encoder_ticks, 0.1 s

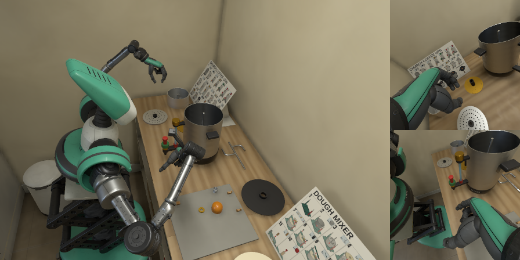R joints 79 74 -40 123 131 -94 18, 322 -182 219, -64 13 -75, 53 79 -32, 55, tips 16 1 125, 15 98 126, 6 44 74, -10 40 66, -21 39 60. L joints 139 102 -80 118 106 -86 17, 405 377 300, 7 -22 -97, -99 14 -10, 25, tips 15 -27 124, 23 -66 126, 6 -67 125, -10 -40 66, -21 -39 60. Torso joints 144. Base. Camera 166 -917 1034, 27 72 -64, 95 -30 6
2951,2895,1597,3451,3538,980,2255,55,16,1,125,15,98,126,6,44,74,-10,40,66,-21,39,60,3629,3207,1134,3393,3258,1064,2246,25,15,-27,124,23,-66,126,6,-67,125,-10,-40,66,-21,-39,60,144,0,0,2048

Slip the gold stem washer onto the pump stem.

2907,2881,1595,3397,3499,964,2049,41,15,11,113,14,87,121,6,43,75,-10,40,66,-21,39,60,3620,3258,1125,3433,3271,1094,2236,25,15,-27,124,23,-67,125,6,-67,125,-10,-40,66,-21,-39,59,144,0,0,2048
